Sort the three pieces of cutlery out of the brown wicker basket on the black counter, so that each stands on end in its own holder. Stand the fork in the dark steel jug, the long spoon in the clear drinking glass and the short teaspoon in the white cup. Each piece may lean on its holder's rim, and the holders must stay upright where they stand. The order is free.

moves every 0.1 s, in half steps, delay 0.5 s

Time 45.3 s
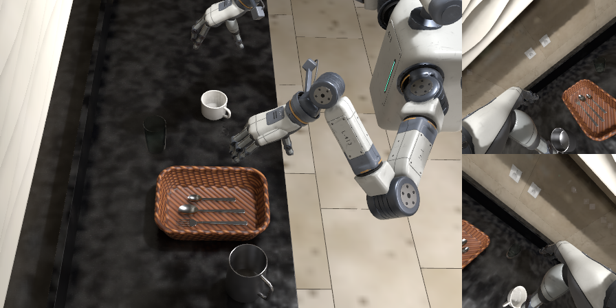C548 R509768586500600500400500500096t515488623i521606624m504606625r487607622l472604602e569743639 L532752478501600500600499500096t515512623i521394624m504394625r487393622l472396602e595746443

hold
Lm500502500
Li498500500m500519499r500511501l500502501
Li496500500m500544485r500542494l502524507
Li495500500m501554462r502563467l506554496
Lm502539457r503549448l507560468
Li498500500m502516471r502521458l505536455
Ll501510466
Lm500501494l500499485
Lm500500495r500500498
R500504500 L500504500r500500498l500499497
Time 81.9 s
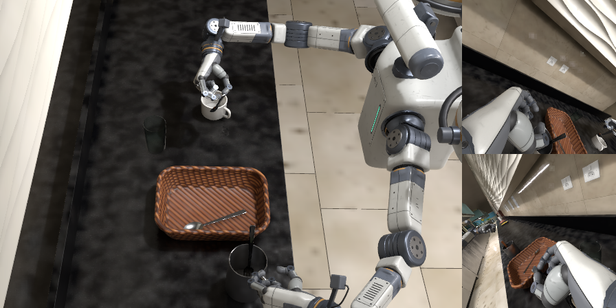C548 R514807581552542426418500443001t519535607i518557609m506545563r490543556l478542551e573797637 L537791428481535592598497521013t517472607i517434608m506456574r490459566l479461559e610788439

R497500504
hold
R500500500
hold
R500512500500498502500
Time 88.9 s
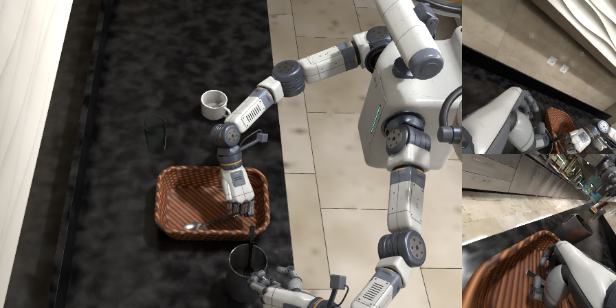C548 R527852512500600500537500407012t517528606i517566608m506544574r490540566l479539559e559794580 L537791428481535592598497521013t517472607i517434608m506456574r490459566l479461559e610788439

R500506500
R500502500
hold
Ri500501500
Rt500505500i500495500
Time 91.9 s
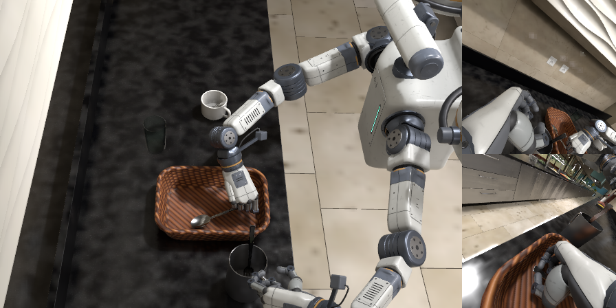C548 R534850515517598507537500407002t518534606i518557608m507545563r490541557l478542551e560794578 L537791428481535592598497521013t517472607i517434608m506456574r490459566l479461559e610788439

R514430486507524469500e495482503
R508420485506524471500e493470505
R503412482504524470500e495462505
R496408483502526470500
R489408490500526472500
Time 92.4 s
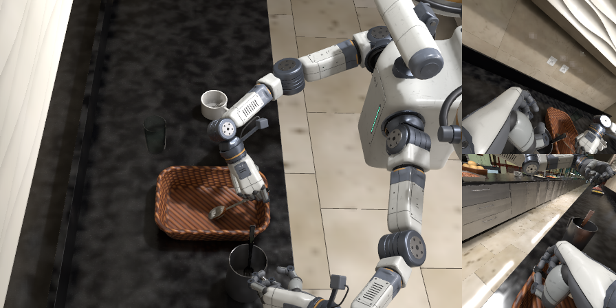C548 R543835515547588511522500402002t518534607i518557608m507545563r490543556l478542551e558788578 L537791428481535592598497521013t517472607i517434608m506456574r490459566l479461559e610788439

R482412499498528473500
R473418508498530473500
R463426515496530475500
R454440522495530477500
R449454529495532479500
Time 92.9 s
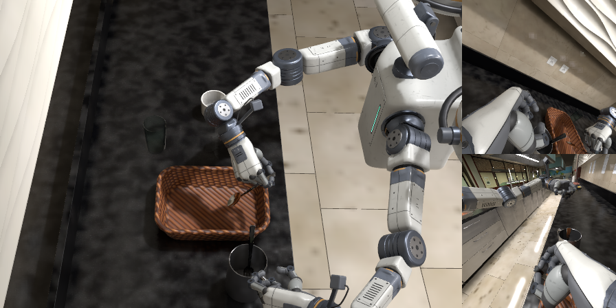C548 R545809510572569498497500400002t518534607i518557608m507545563r490543556l478542551e556779580 L537791428481535592598497521013t517472607i517434608m506456574r490459566l479461559e610788439

R445468534493532481500
R440482540492532483500
R435488545492534483500
R434492549492536485500
R433494555492536487500
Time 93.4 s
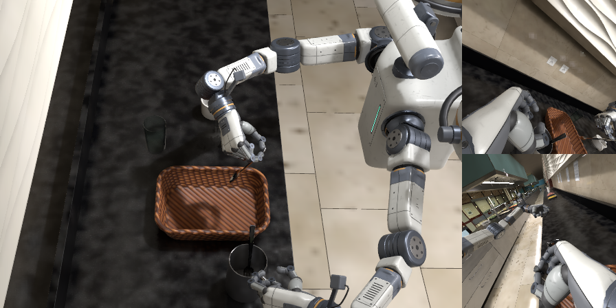C548 R535790514582551473468500405002t518534607i518557608m507545563r490543556l478542551e554776589 L537791428481535592598497521013t517472607i517434608m506456574r490459566l479461559e610788439

R433494557492536489500
R431494557491536491500
R433494559491536493500
R433498561491536493500
R433498561493536493500
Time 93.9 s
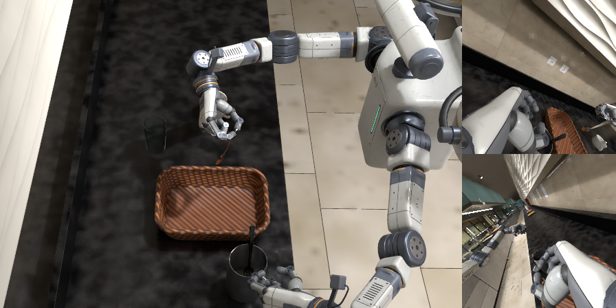C548 R517786525575536444440500420002t518534607i518557608m507545563r490543556l478542551e554779600 L537791428481535592598497521013t517472607i517434608m506456574r490459566l479461559e610788439

R433500559493538495500
R435500557492538497500
R435502557494538497500
R436500553494538497500
R438502550494538499500
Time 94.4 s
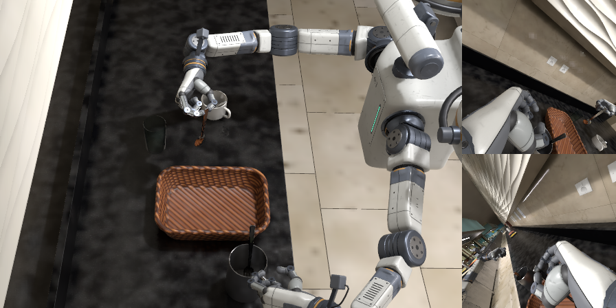C548 R498784540554526420417500445002t518534607i518557608m507545563r490543556l478542551e556782610 L537791428481535592598497521013t517472607i517434608m506456574r490459566l479461559e610788439

R439502548494538499500
R443502542496538499500
R448502537498540500500
R458502528498540500500t501517489e514502532
R464500523498538500500
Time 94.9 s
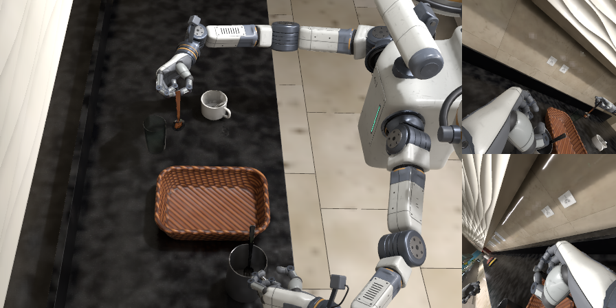C548 R481784554526520405404500474002t518534607i518557608m507545563r490543556l478542551e558784616 L537791428481535592598497521013t517472607i517434608m506456574r490459566l479461559e610788439

R476500515498530502500
R487498506498522502500
R494500501500512500500
hold
hold
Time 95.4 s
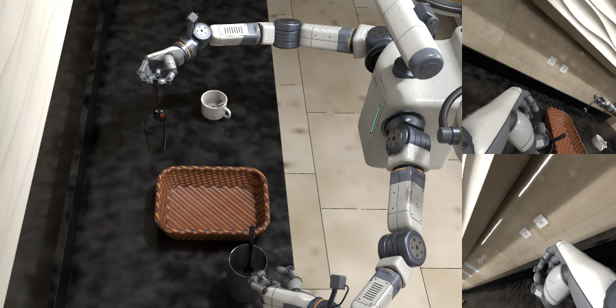C548 R466785563491517402400500509002t518534606i518557608m507545563r490543556l478542551e560786621 L537791428481535592598497521013t517472607i517434608m506456574r490459566l479461559e610788439

R500500500
R500502502
R499516504504500501500
R497532506508500499500
R497552504508500499500
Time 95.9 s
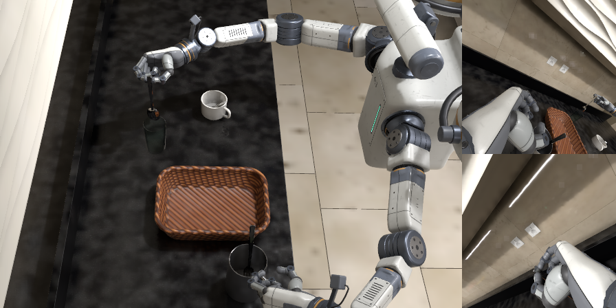C548 R463785565477516404403500523002t518534606i518557608m507545563r490543556l478542551e561785625 L537791428481535592598497521013t517472607i517434608m506456574r490459566l479461559e610788439

R500568498506500501500
R501574494504500501500
R501568496
R500556498502500500500
R500544500
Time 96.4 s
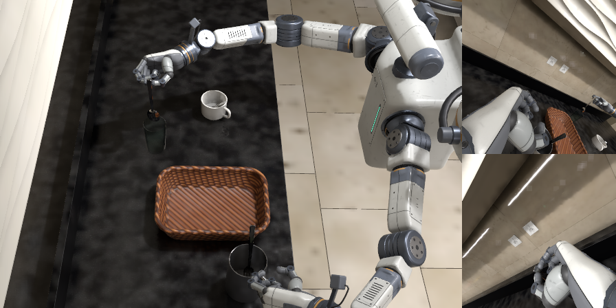C548 R463789566477519405403499523002t518534606i518557608m507545563r490543556l478542551e561786625 L537791428481535592598497521013t517472607i517434608m506456574r490459566l479461559e610788439

R500532500
R500526500
R500520498
R500516500
R500512500
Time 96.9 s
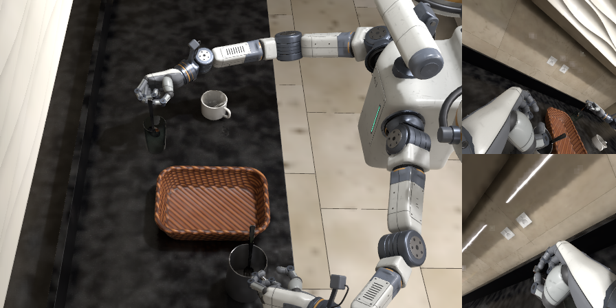C548 R463808565478522405403498523002t518534606i518557608m507545563r490543556l478542551e563797619 L537791428481535592598497521013t517472607i517434608m506456574r490459566l479461559e610788439

R500510500
hold
R500502500
hold
Rt501517490i504484489
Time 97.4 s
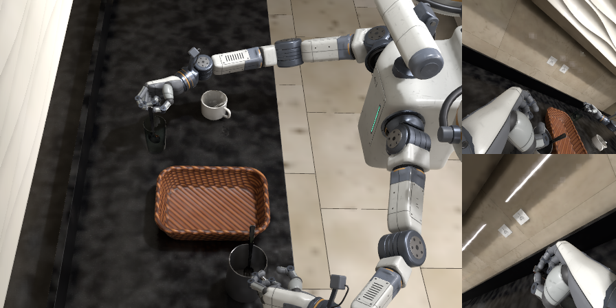C548 R463813565478522405403498523002t518535606i518557608m507545563r490543556l478542551e563800617 L537791428481535592598497521013t517472607i517434608m506456574r490459566l479461559e610788439

Rt501513493i503487492
Rt500505498i501495498
Rt500499500i500501500
Rt500496501i500503500
Rt500494501i499506500
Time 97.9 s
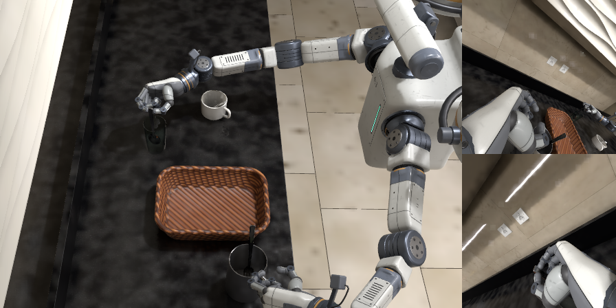C548 R463814565477522405403498523002t518535606i518557608m507545563r490543556l478542551e563800616 L537791428481535592598497521013t517472607i517434608m506456574r490459566l479461559e610788439

Rt500492501i499509500m500499505r500498504l501498502
Rt500497499i499506500m500499506r500499504l500499503
Rm500500506r500498507l500498506
Rm500500506r500500504
Rm500500505r500500503l500500502
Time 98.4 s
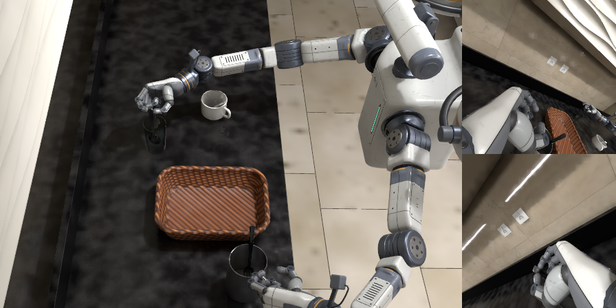C548 R463814565478522405403498523005t518532607i518559608m507545563r490543556l478542551e563800616 L537791428481535592598497521013t517472607i517434608m506456574r490459566l479461559e610788439

Rr500500502l501500502
Rr500500502
hold
R500498502t499494500i499506499r500499501l500500501
R501488508t498488502i498513501r500499501
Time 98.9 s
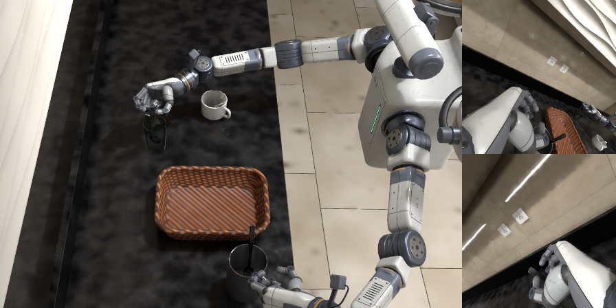C548 R463814565477522405403498523012t518528606i517566608m507544573r490541563l478540557e563800616 L537791428481535592598497521013t517472607i517434608m506456574r490459566l479461559e610788439

R504474517t498488502
R508454531e506472545
R510438546
R512432558
R515432565
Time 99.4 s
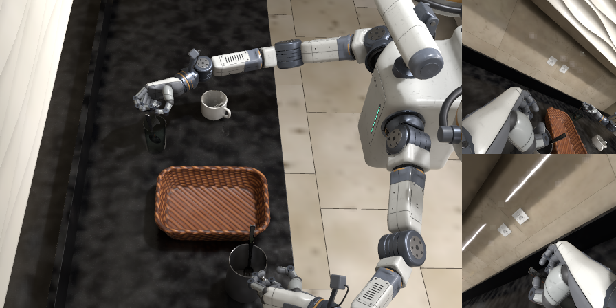C548 R463814565477522405403498523018t517524606i517570608m507544574r490541565l479539559e563800616 L537791428481535592598497521013t517472607i517434608m506456574r490459566l479461559e610788439

R516436569
R516440569
R514452559
R510468542
R505482523
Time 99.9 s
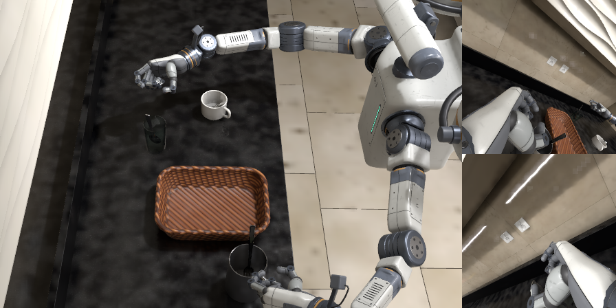C548 R466798579477522405403498523032t515515608i516579609m507544574r490540566l479539559e566791631 L537791428481535592598497521013t517472607i517434608m506456574r490459566l479461559e610787439

hold
hold
hold
hold
hold
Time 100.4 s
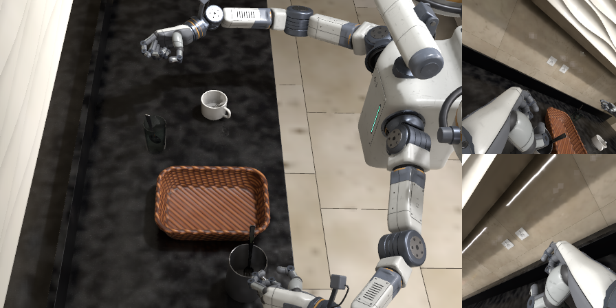C548 R469787592477522405403498523032t515515608i516579609m507544574r490540566l479539559e570786638 L537791428481535592598497521013t517472607i517434608m506456574r490459566l479461559e610788439

hold
hold
hold
hold
hold
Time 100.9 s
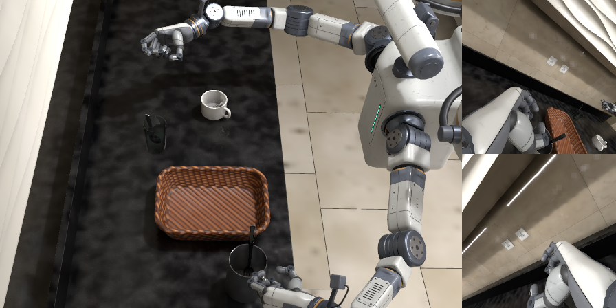C548 R469786592477522405403498523032t515515608i516579609m507544574r490540566l479539559e570786638 L537791428481535592598497521013t517472607i517434608m506456574r490459566l479461559e610788439

hold
hold
hold
hold
hold
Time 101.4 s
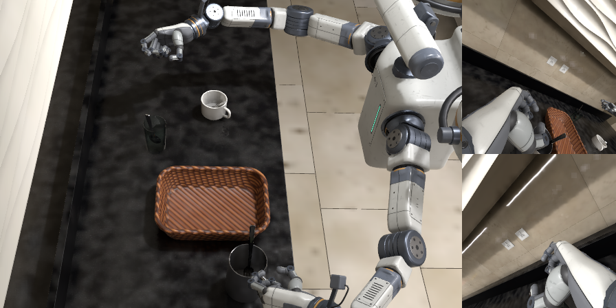C548 R469786592477522405403498523032t515515608i516579609m507544574r490540566l479539559e570786638 L537791428481535592598497521013t517472607i517434608m506456574r490459566l479461559e610788439

hold
hold
hold
hold
hold
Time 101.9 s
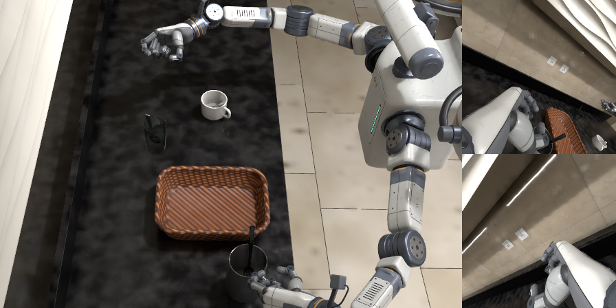C548 R469786592477522405403498523032t515515608i516579609m507544574r490540566l479539559e570786638 L537791428481535592598497521013t517472607i517434608m506456574r490459566l479461559e610788439

done
